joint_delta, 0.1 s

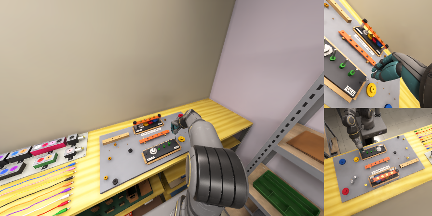R joints 42 -5 8 120 35 38 -58, 422 -153 125, 0 0 -100, 100 2 0, 0, tips 13 33 105, 20 46 106, 5 47 105. Torso joints 508. Base. Camera 20 121 625, 76 -35 -55, -42 -91 0

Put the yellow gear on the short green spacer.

R505508493483497513496529t500484500i501516500m500515500 B500500500
